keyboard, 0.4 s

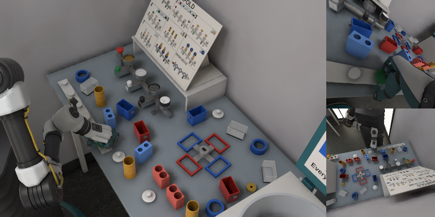R -224 1172 871, 0 100 0, 98 0 17, 34, tips 15 13 111, 15 81 112, 6 44 74, -10 40 66, -21 39 59. Base. Camera 1186, 0 74 67, 100 0 0

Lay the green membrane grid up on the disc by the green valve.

> x8 thumb 1 5 -4 index 2 -7 -5
